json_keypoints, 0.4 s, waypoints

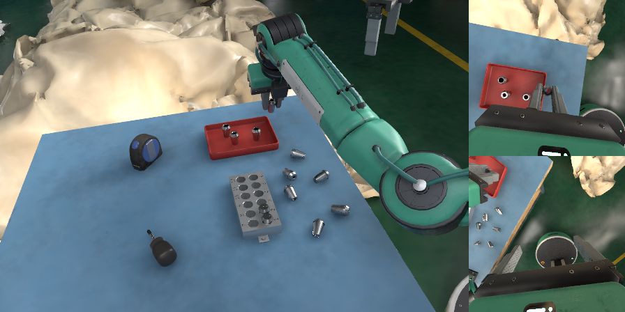R 603 27 219, 0 0 -100, 0 -100 0, 110. L 788 158 82, 29 -30 -91, -71 -70 0, 20. Camera 388 816 545, 49 -61 -62, -82 -57 -7
{"right": {"points": [602.9, 27.2, 339.4, 602.7, 91.9, 219.2, 602.7, -38.1, 219.5]}, "left": {"points": [753.1, 193.9, 191.4, 773.6, 144.4, 82.2, 801.7, 172.3, 82.0]}}

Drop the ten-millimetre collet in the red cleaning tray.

{"right": {"points": [602.6, 27.3, 339.5, 602.5, 92.2, 219.4, 602.5, -37.8, 219.5]}, "left": {"points": [789.2, 218.7, 157.8, 817.3, 176.3, 48.7, 831.8, 190.8, 48.7]}}
